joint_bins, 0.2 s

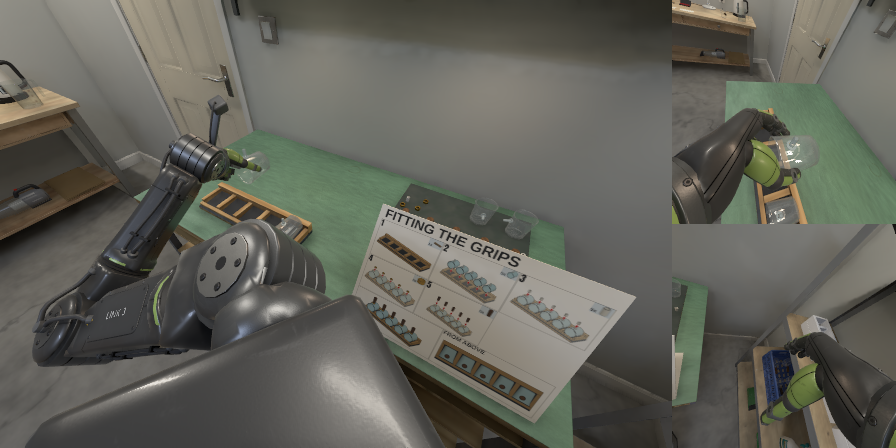R joints 123 40 -80 88 -93 97 -132, 504 -190 506, 0 0 -100, 100 0 0, 96, tips 15 -12 123, 21 106 124, 4 106 125, -13 107 122, -28 104 102. L joints -60 19 93 131 42 -76 104, 66 671 262, 65 36 -66, 56 -82 10, 52, tips 15 -12 125, 24 -78 125, 6 -81 126, -10 -43 56, -22 -42 51. Torso joints 445. Base. Head 66 46. Camera 52 75 615, 28 63 -72, 91 -41 0

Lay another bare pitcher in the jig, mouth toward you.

128 128 128 128 128 128 128 255 128 128 128 128 128 128 128 128 128 128 128 128 128 128 128 128 128 127 128 127 128 128 99 128 128 128 128 128 128 128 128 128 128 128 128 128 128 128 128 128 128 128 128 128
